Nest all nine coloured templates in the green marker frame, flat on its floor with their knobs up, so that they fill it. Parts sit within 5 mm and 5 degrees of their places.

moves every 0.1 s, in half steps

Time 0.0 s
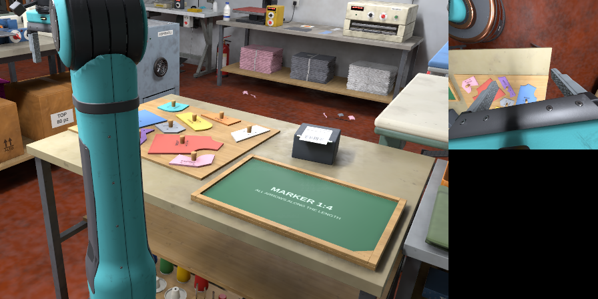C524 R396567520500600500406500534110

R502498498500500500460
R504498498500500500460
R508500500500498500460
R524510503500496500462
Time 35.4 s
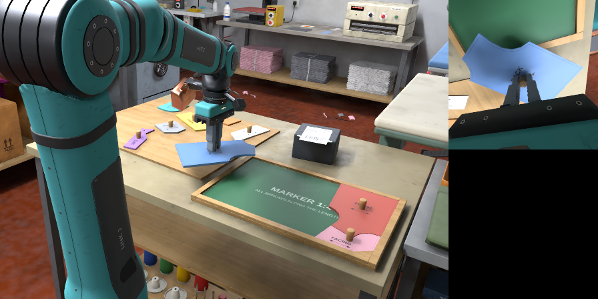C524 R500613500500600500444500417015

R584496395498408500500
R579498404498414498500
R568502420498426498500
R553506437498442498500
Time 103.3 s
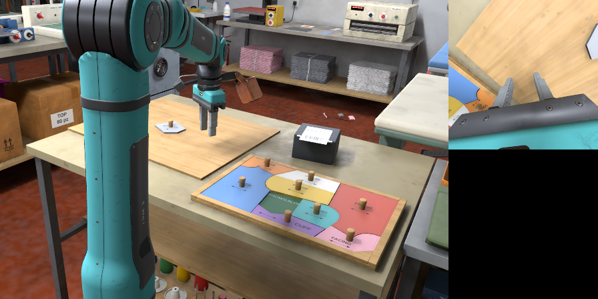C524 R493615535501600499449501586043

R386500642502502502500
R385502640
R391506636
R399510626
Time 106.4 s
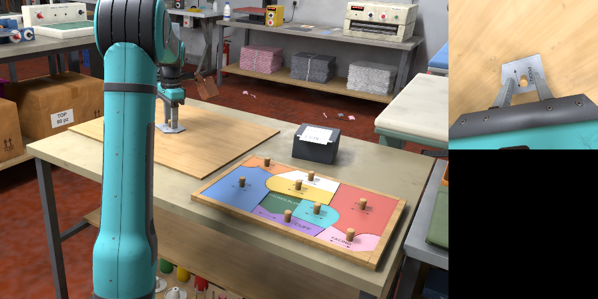C524 R464626572500600500450500587043

R500498498500500500460
R500498498500500500460
R500498498500500500461
hold
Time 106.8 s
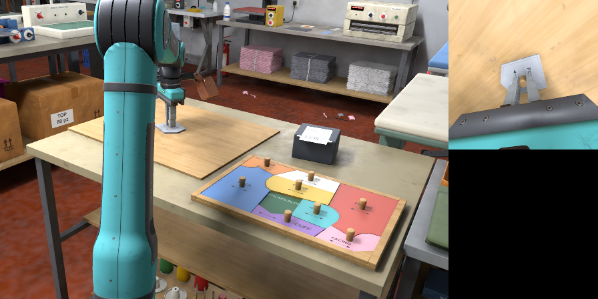C524 R464626572500600500450500587014

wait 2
R502490498
R502482498
R502462498
R502446498
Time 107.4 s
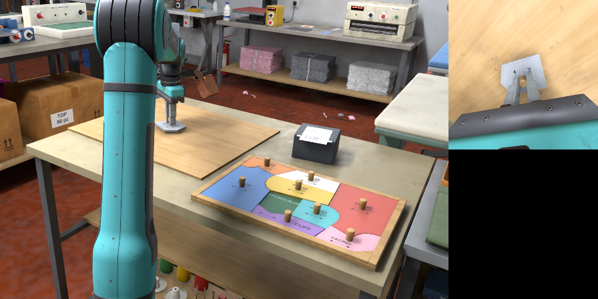C524 R464623572500600500450500587014

R506434492
R513436481500504500500
R528450458500510500500
R544468433500518500500
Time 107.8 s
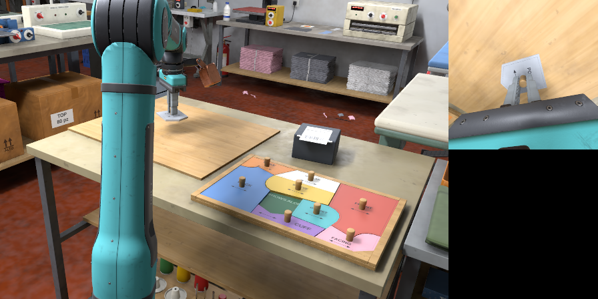C524 R466614569500600500453500588014

R565484402500526500500
R583492377500532500500
R596494359500536500500
R602496348500540500500
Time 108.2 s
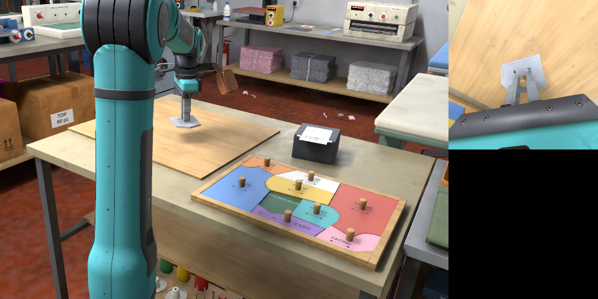C524 R479613549499600500470500595014

R604498346500540498500
R606498344500540498500
R606498344498540498500
R606498344498540498500
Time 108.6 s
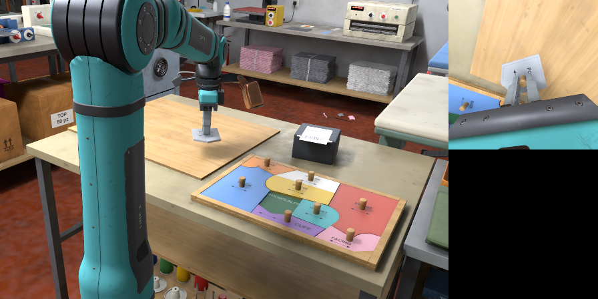C524 R496613524499600501493499600014

R604498344498542498500
R604498344498542498500
R606498344498542498500
R606498344498540498500
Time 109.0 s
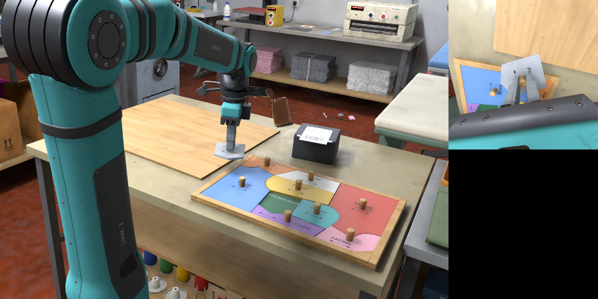C524 R514613499499600501516499599014

R606498344498540498500
R604498346498540498500
R600496350498538496500
R593498361498536496500
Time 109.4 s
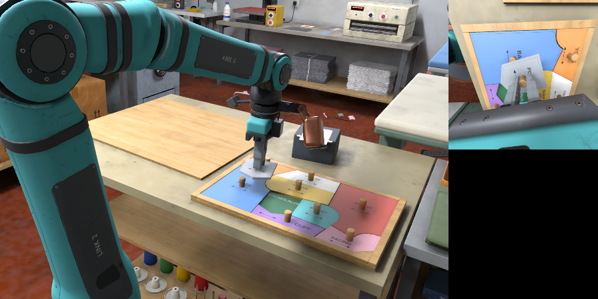C524 R530613474499600501538499593014

R578500384498530496500
R561506409498524498500
R541518442498516498500
R524532465
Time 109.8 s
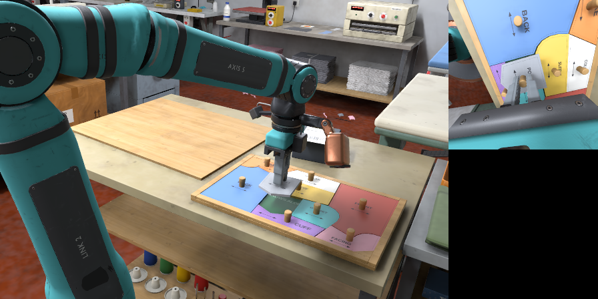C524 R540615460500600501550499587014

R511542483
R504542494
R502532498
R500520498
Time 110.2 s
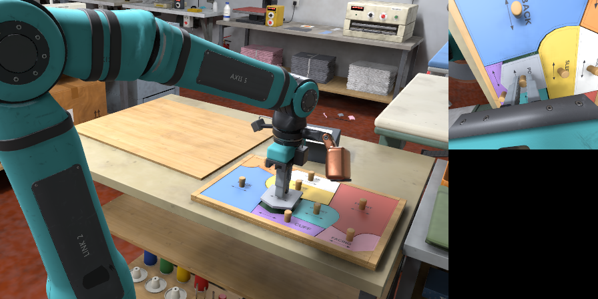C524 R541622459500600500551500586014

R500508498
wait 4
R498498500
R496500500
hold
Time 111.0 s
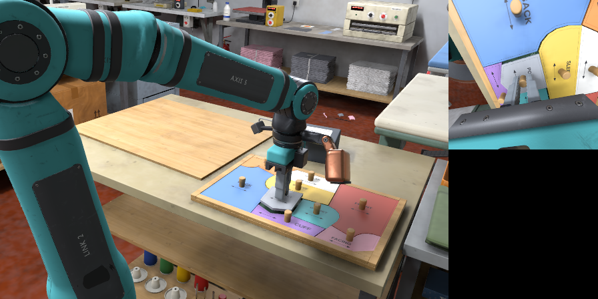C524 R541622459500600500551500586014

hold
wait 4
R500500498500502500500
R500502498
R500506500
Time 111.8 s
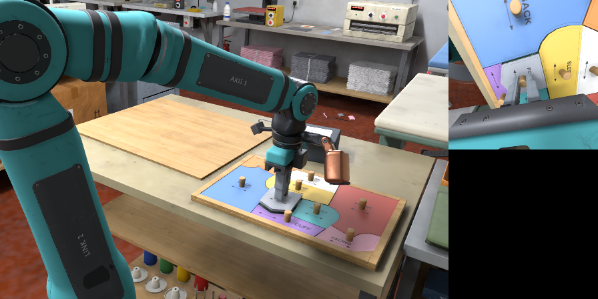C524 R541623459500600500551500586014

R498508500
R498508500
R498508498
R498506498
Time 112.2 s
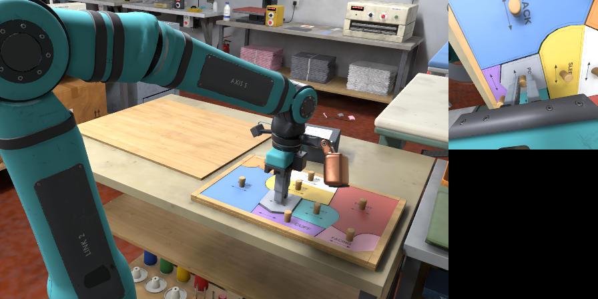C524 R541625459500600500551500586014

R498504496
R498502498
R498502498
hold
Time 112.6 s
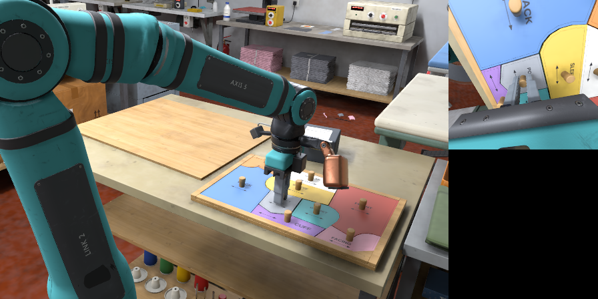C524 R540626459500600500551500586014

R498502498
hold
hold
R498500498500500500528
hold
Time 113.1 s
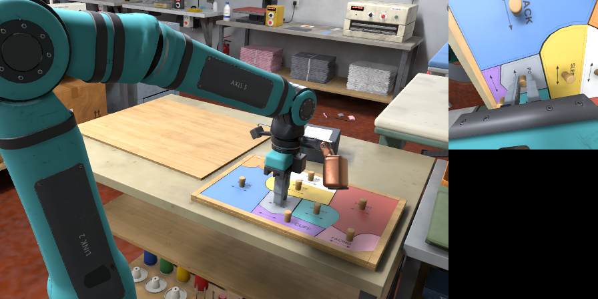C524 R540626459500600500551500586014

hold
hold
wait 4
R500492500
R500482498
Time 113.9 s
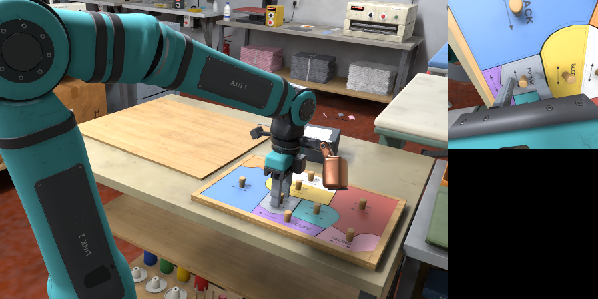C524 R540626459500600500551500586042

R498458498
R494434494500500500540
R483412483500500500540
R470400470500500500540
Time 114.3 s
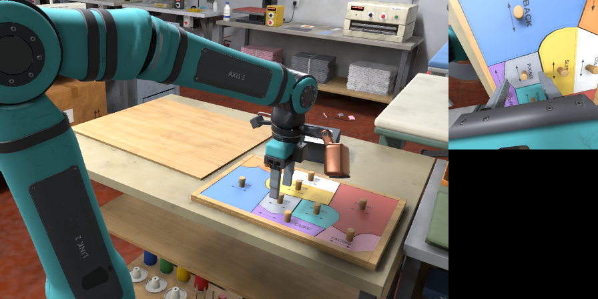C524 R540617458500600500551500586072

R449394451500500500538
R435390437
R424392426
R422394424
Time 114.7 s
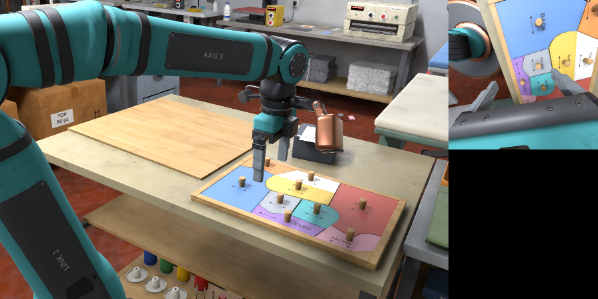C524 R530600449501600500551500586110

R426410430
R437430439
R456456456
R475476473
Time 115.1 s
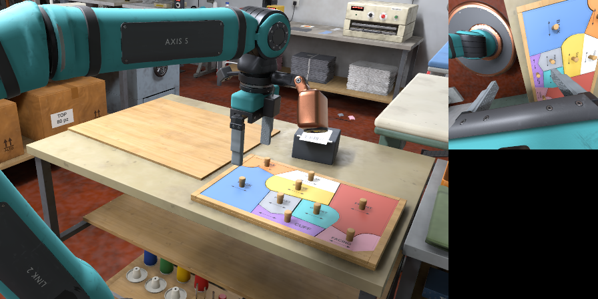C524 R519587439501600500551499586110

hold
hold
hold
hold
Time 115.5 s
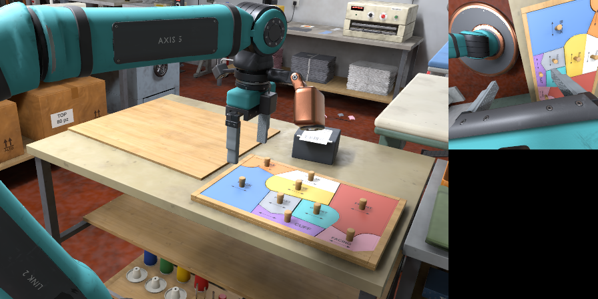C524 R518586437500600500551500586110

hold
hold
R500500498
hold
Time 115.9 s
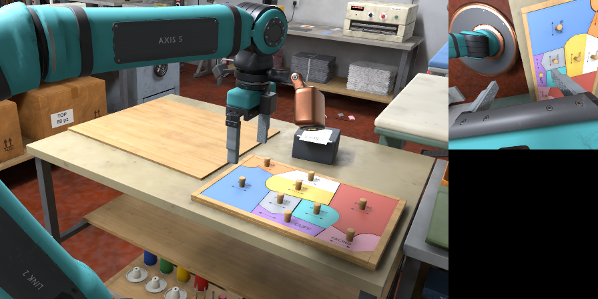C524 R518586438500600500551500586110

hold
hold
hold
hold
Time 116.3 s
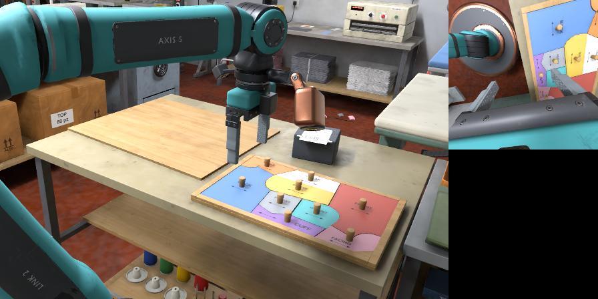C524 R518586437500600500551500586110

done
